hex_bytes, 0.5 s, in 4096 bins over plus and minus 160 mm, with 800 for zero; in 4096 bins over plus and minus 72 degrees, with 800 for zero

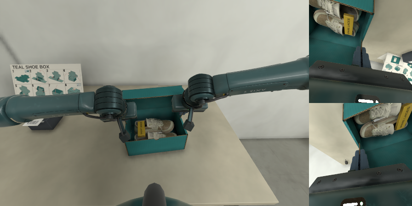R 114 355 381, -2 86 50, -100 -2 -2, 2. L -120 362 354, -5 83 55, -99 3 -13, 2. Base. Head 0 39. Camera 562, 0 63 78, 100 0 0

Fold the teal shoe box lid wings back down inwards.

A2B7C197B7D25D57E0FF29EA83A94281F628826FFF800800800800800
